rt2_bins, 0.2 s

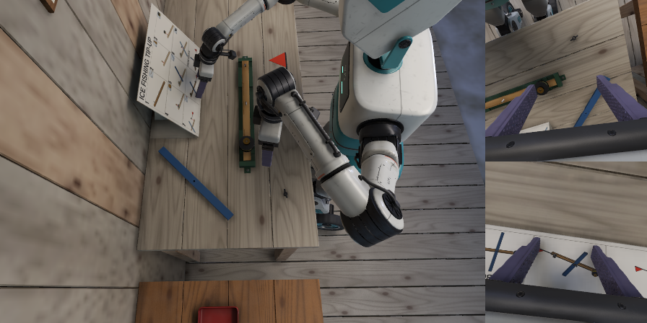R 653 -115 43, 34 5 -94, -15 99 0, 89. L 337 238 307, 0 0 -100, 4 100 0, 105. Base. Camera 327 610 1074, 9 -37 -92, -99 -15 -4

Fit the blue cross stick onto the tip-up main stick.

0 128 128 128 128 128 128 77 110 160 116 127 127 119 126 128 128 128
